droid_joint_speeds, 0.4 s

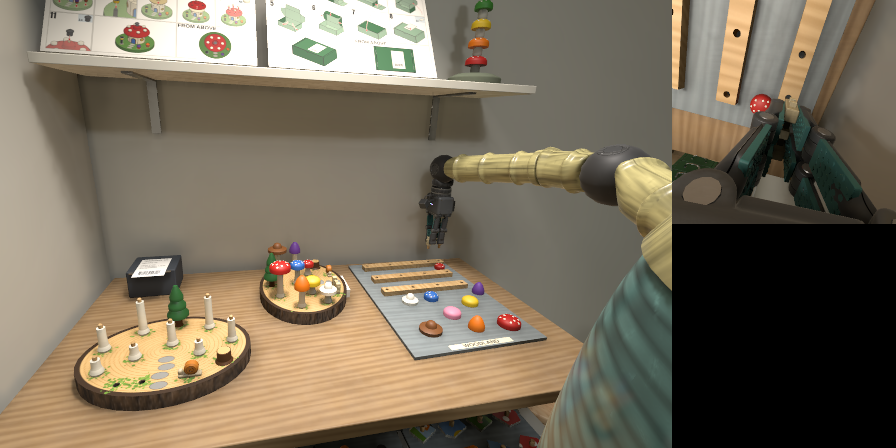R joints 105 40 58 48 -66 -81 -77, 956 -543 108, 0 0 -100, 98 -18 0, 11. Torso joints 597. Base. Camera 99 239 480, 86 -42 -29, -42 -90 4

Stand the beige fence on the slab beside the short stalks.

[0.25, 0.04, 0.00, 0.46, -0.03, -0.07, 0.39, 1.00, 0.000, 0.000, 0.000, 0.000]
